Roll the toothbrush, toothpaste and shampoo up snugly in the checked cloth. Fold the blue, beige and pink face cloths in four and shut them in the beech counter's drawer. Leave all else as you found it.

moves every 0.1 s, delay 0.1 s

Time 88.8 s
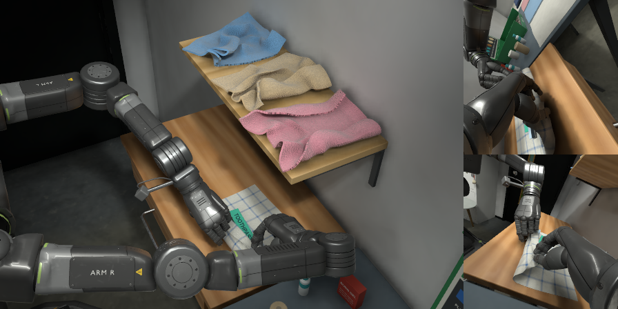C542 R510732432455587518462463585000t517540625i524552625m508549627r490543556l478542551e470691390 L484741448525596514449500586020t515478624i515429625m506457574r490460566l479461560e412685522

L504502502501502498500
L502501502500502498500
hold
hold
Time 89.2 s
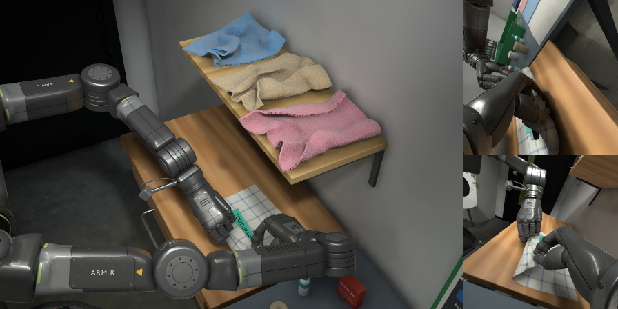C542 R510732432455587518462463585000t517540625i524552625m508549627r490543556l478542551e470691390 L486742449528595514453501588020t515478624i515429625m506457574r490460566l479461560e412686522

hold
L499499501t500497500i500502500
L498499502t500491500i500508500
L498499503t500488500i501511500
L498499503t500494500i500507500
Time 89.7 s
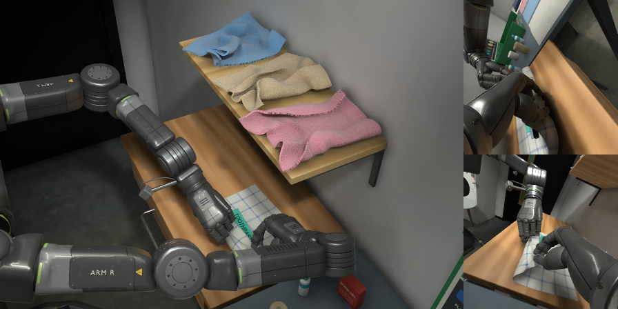C542 R510732432455587518462463585000t517540625i524552625m508549627r490543556l478542551e470691390 L486742450528595514453501588013t515473624i515433625m506457574r490460566l479461560e411686522

L498499502500500500500t501493498i501507498m500500499r500500499l500500499
L498499502t501490497i501509497m500500497r500500497l500500497
L497499502l501500497
L497499503m500500497r500500497
